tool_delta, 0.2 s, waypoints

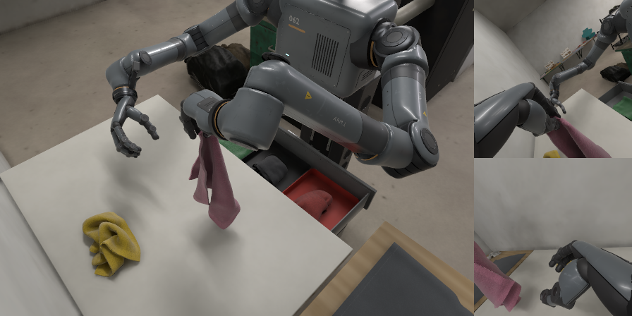R -243 634 631, 70 49 -51, -59 0 -81, 46, tips 16 15 124, 26 78 125, 6 78 125, -15 78 121. L -65 469 506, -19 94 29, 60 34 -72, 0, tips 15 -39 124, 24 -51 125, 6 -51 126, -13 -48 121. Base. Camera 953, 0 74 67, 100 0 0

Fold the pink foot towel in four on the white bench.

R500499500501500500501t500500500i500500500m500500500r500500500 L503499499500501503500t506465483i498520490m500513493r499500500 B500500500
